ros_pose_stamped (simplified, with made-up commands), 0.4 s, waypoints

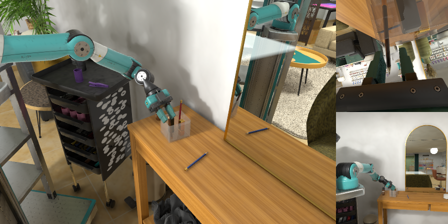R 799 162 113, 61 -51 -61, 70 70 11, 28. Camera 944 -666 688, -15 82 -55, 98 17 0
pose: {position: {x: 0.7989, y: 0.1620, z: 0.1128}, orientation: {x: 0.365, y: 0.818, z: -0.121, w: 0.427}}
gripper: {position: 0.0276}

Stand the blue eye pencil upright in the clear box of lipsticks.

pose: {position: {x: 0.7824, y: 0.1692, z: 0.1378}, orientation: {x: 0.367, y: 0.817, z: -0.126, w: 0.426}}
